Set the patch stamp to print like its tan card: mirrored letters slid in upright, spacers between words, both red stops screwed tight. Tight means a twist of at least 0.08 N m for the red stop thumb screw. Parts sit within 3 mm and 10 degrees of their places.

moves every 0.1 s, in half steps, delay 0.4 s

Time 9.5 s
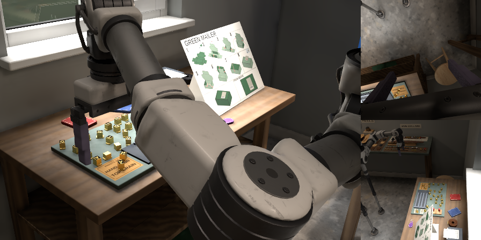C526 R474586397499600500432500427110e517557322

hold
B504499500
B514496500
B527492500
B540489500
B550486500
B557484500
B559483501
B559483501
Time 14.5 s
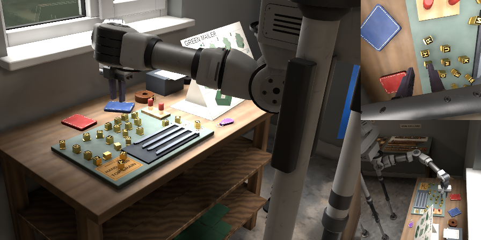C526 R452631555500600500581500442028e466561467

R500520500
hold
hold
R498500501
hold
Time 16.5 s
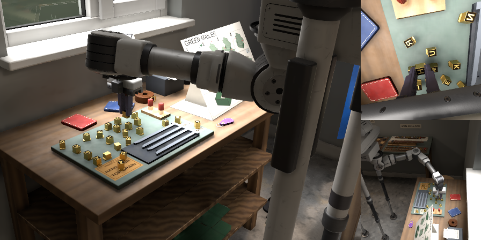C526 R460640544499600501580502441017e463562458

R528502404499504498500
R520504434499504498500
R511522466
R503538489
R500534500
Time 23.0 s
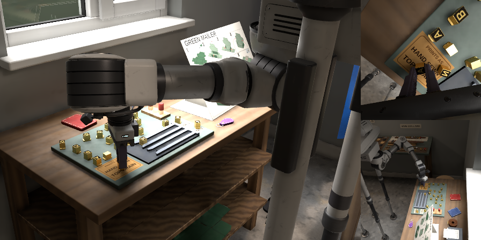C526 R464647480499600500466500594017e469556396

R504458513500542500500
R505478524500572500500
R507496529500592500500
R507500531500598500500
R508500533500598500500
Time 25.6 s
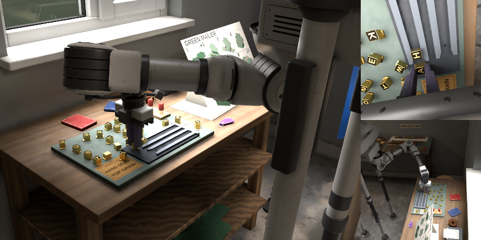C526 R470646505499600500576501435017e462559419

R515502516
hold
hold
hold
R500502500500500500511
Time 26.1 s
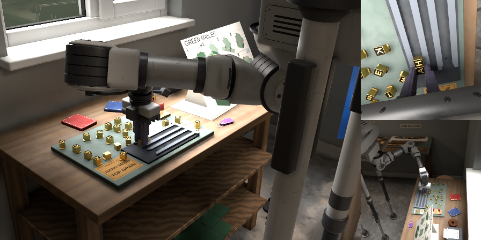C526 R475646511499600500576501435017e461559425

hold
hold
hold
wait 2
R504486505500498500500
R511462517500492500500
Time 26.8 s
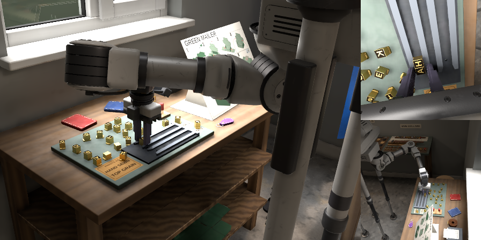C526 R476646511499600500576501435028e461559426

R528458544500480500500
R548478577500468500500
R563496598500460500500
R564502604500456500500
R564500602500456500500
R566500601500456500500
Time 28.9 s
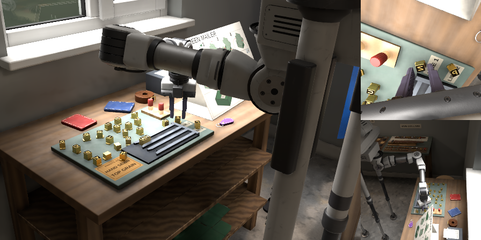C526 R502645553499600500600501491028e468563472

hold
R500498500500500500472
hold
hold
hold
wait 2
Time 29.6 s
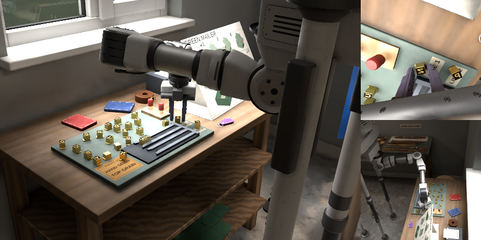C526 R502647553499600501600501491028e468564472

R496488495500502500500
R489464483500506500500
R473454460500514500500
R456468430499526498500e472484421
R443486413499532498500
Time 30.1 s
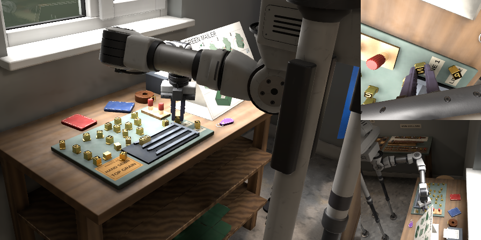C526 R502647553499600501600501491017e468564472

R439496408500534500500
R439500408500534500500
R438500406498534501500
R436500406498534501500
R439500408500536500500
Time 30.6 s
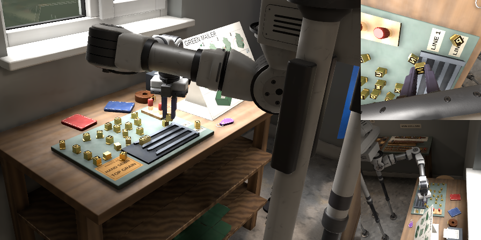C526 R493639539499600501597501474017e463559456

R447500420500530500500
R461500439498522501500
R477512465498514501500
R490532486
R498538499
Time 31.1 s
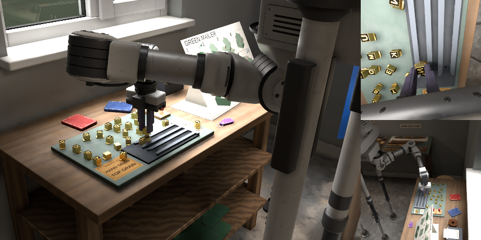C526 R476639514499600501583501444017e461556427

R501526502
R500512500
hold
hold
R510504512
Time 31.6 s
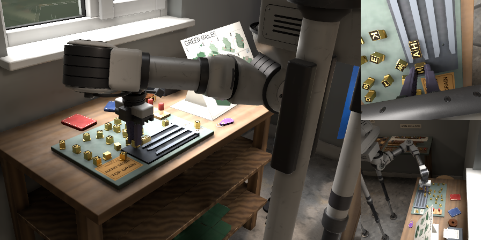C526 R470645505499600500576501435017e462558419

R520502523
R525502528
R523500527
R515500516
hold
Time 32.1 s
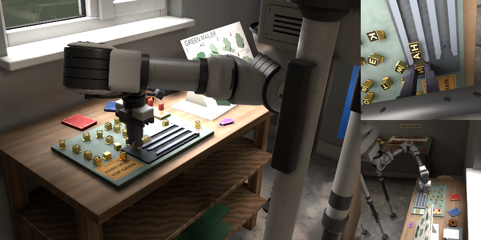C526 R472646506499600501576501435017e461559422

hold
hold
R500500500500500500510
R500500500500500500504
hold
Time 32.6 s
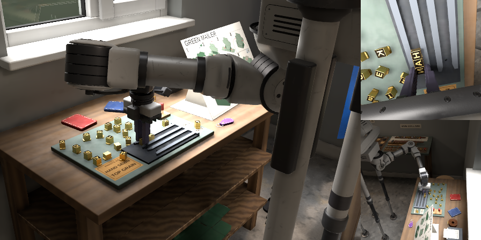C526 R476646511499600501576501435017e461559426

hold
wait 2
R500488500
R500466500
R495460506
R486478515500504500500
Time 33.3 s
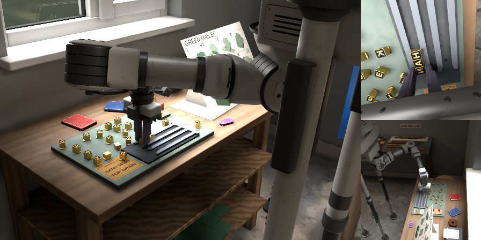C526 R476646511499600501576501435021e461559426

R467496535499508498500
R444500558499512498500
R431500575500514500500
R426500581501514502500
R433502570501514502500
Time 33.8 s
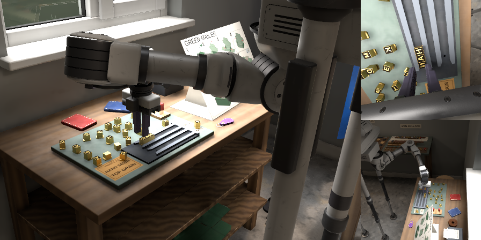C526 R473639513499600501575501434021e461556428

R448508551500510500500
R470510532500506500500
R488506514
hold
hold
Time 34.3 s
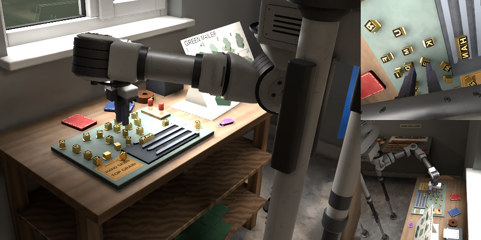C526 R456640532500600500566500425021e461561444

hold
R500518500
R500534500500498500500
R500532500
R500520500
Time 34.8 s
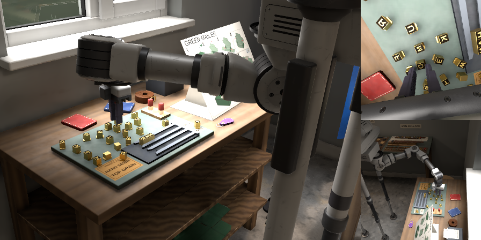C526 R453641534500600500565500424021e461562446

hold
R500502500
hold
hold
R500500500501500502479
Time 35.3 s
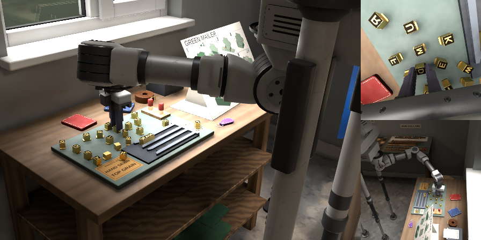C526 R453647534500600500566500425021e461565447

hold
hold
hold
hold
hold
hold
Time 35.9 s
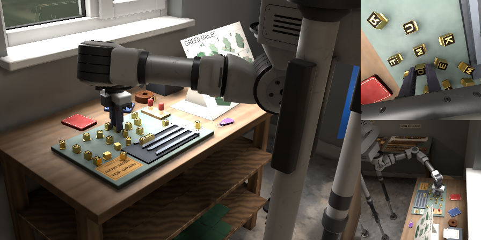C526 R453647534499600500566501425021e461565447

hold
R501486498
R503462495
R513458480500496500500
R529478452499492498500
R545496426499490498500e496488424
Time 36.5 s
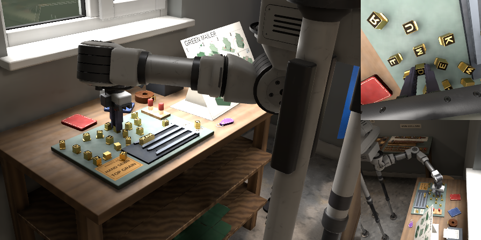C526 R453647534499600500566501425017e461565447

R556500408500488500500e499490413
R558498408500486500500e504486415
R551500418499488498500e507484427
R538510439499490498500
R523522464
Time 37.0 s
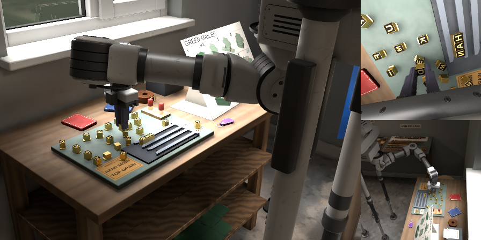C526 R460641522499600501570501429017e460560437

R510528484
R503524495
R499512498
R500504500
hold
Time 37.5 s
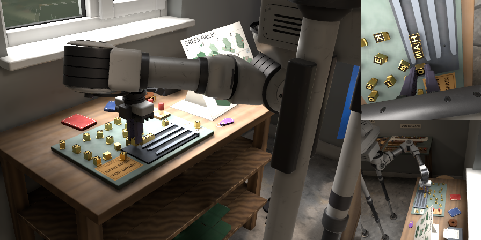C526 R471644506499600501576501435017e462558420

hold
R510504512
R520502523
R525502528
R523502527
R516502518
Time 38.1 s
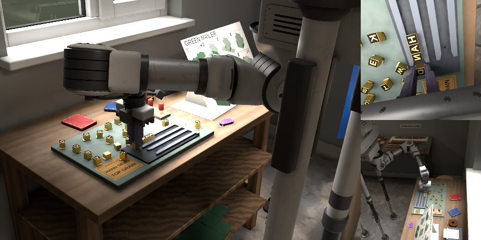C526 R471646506499600500576501435017e461559421

hold
hold
hold
R500502500500498500511
hold
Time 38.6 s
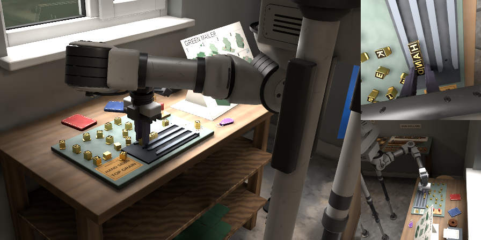C526 R476646511499600500576501435017e461560426

hold
hold
hold
hold
R500490500
R500472500
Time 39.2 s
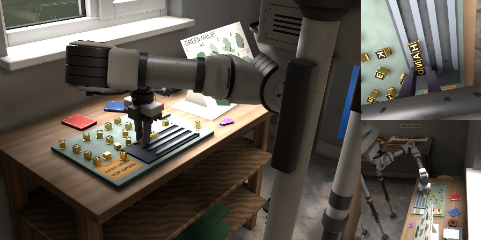C526 R476646511499600500576501435027e461560426

R493468498500504500500
R482482495500508500500
R455496488500518500500
R425500479500532500500
R418500477500536500500
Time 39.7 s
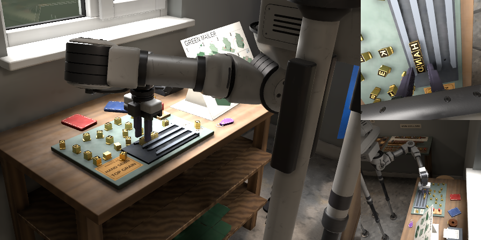C526 R476641511499600501576501435028e461557426

R434500480500528500500
R459500489500516500500
hold
R498500501500502500500
hold
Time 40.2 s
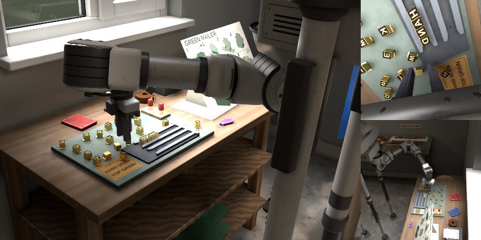C526 R459641507499600501558501418028e462558419

hold
R500520500500504500500
R500536500500508500500
R500534500500506500500
R501520502
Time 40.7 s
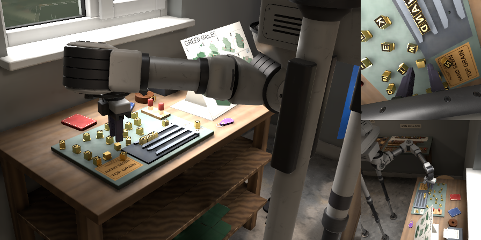C526 R457641506500600501555501417028e462558419

R500508500
hold
hold
hold
R500500500500500500472
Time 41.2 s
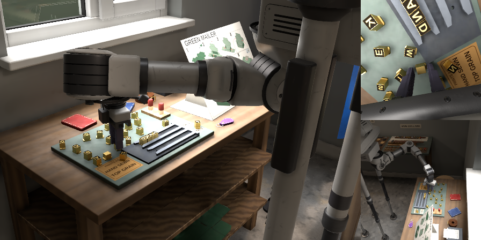C526 R457647506500600501552501415028e461561420

hold
hold
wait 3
R508486500500496500500
R520464498500486500500
R538458495500472500500
